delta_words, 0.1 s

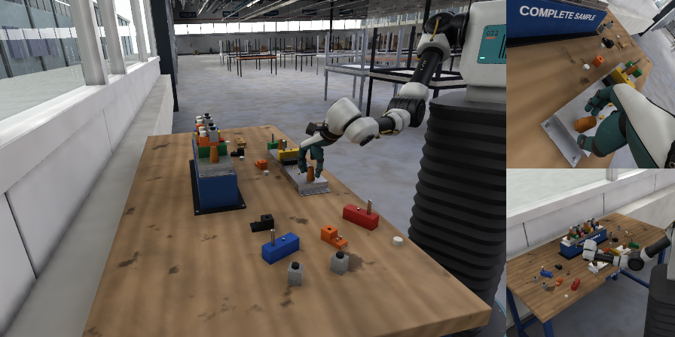R 169 386 921, 1 100 0, -55 1 83, 40, tips 15 19 124, 24 74 126, 7 74 125, -10 42 60, -22 40 54. Base. Camera 1327, -1 37 93, 100 4 0

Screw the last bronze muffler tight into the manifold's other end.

R right 1 tipnear 1 ccw 28t500500500i500501500m500500500r500499505l501500504 B500500500
